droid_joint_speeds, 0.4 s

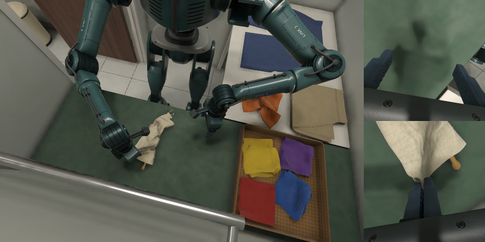R joints 57 16 -59 70 51 -92 -101, 553 -99 850, 8 1 -100, 57 82 6, 2. L joints 74 53 -97 122 66 -72 -3, 382 179 867, 12 -8 -99, -96 -26 -10, 90. Torso joints 421. Base. Camera 638 89 1530, -36 -2 -93, -17 99 5

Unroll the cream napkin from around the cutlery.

[0.04, 0.04, -0.02, 0.18, -0.04, -0.12, 0.11, 1.00, 0.00, 0.00, 0.00, 0.00, 0.00, 0.00, 0.00, 0.18, 0.000, 0.000, 0.000, 0.000]
